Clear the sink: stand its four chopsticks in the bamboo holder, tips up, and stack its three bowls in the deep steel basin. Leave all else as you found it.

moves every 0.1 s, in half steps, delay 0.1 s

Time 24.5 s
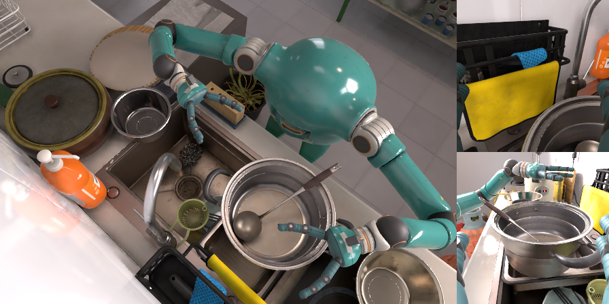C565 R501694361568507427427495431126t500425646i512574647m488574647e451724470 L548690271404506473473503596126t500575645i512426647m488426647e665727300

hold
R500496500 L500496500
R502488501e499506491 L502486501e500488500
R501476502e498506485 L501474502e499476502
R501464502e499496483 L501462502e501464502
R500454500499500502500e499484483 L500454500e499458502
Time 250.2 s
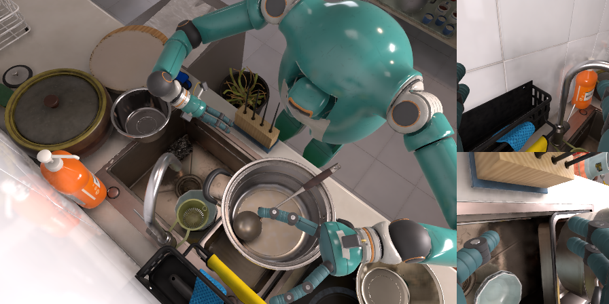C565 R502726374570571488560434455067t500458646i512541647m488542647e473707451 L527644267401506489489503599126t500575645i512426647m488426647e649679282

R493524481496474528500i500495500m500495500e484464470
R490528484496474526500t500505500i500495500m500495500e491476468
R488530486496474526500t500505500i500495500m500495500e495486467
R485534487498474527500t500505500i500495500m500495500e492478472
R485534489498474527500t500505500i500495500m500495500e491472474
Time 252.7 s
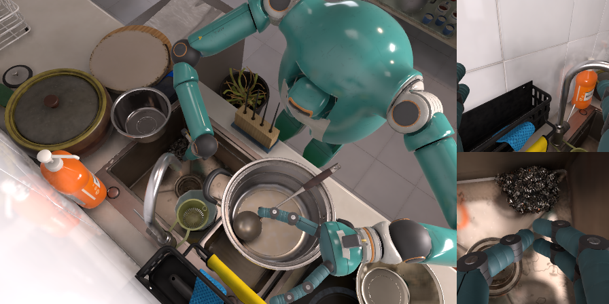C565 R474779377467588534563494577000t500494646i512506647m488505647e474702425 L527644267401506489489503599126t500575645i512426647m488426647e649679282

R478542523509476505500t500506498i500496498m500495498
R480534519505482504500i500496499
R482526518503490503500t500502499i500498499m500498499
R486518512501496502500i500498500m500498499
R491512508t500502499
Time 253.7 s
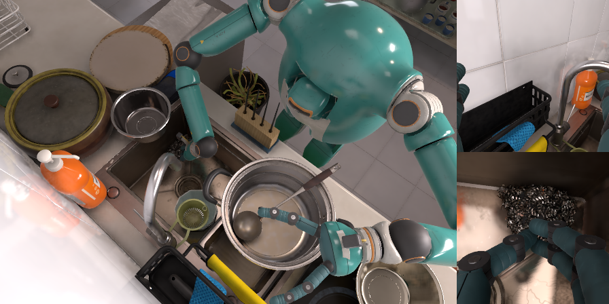C565 R468788382459585534552491585000t500495645i512505646m488504646e475705427 L527644267401506489490503599126t500575645i512426647m488426647e649679282

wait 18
R496502507
R490504514
R483510522
R479512527
R480516525
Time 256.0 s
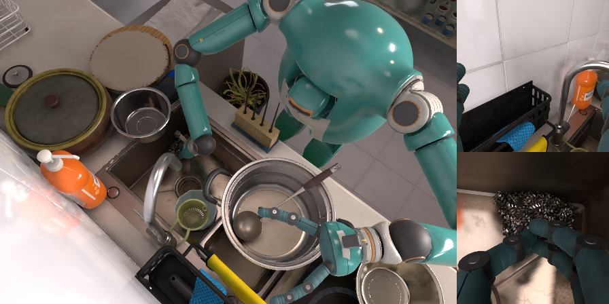C565 R465790387459585534552491585000t500495645i512505646m488504646e474704431 L527644267401506489490503599126t500575645i512426647m488426647e649679282

R484516518
R490514512
R494510505
R498506501
hold
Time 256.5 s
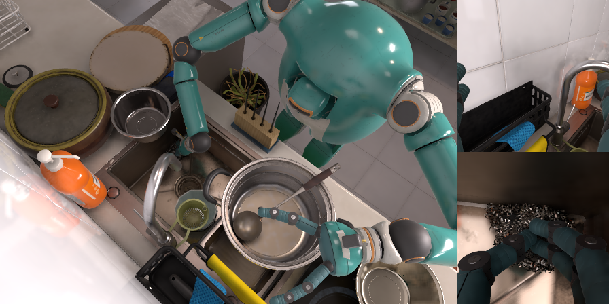C565 R462793389459585534552491585000t500495645i512505646m488504646e474705433 L527644267401506489490503599126t500575645i512426647m488426647e649679282

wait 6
R500502500
hold
R500504500
hold
R500502500
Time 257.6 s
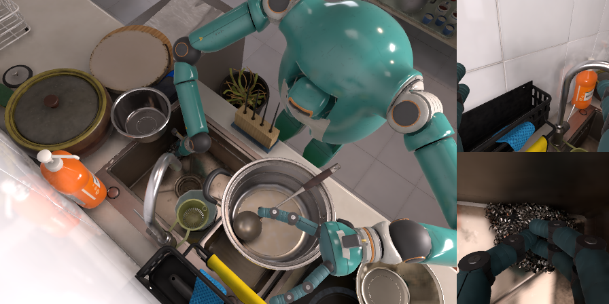C565 R462794389459585534552491585000t500495645i512505646m488504646e474706433 L527644267401506489490503599126t500575645i512426647m488426647e649679282

R500502500
R500504500
hold
R500502500
R500502500
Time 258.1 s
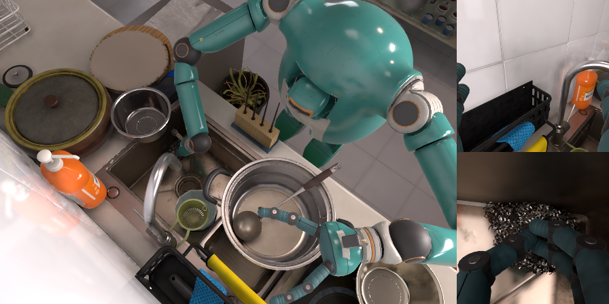C565 R462795389459585534552491585000t500495645i512505646m488504646e474706432 L527644267401506489490503599126t500575645i512426647m488426647e649679282

hold
hold
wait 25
R499504502
R499506502
R499508502t500503499
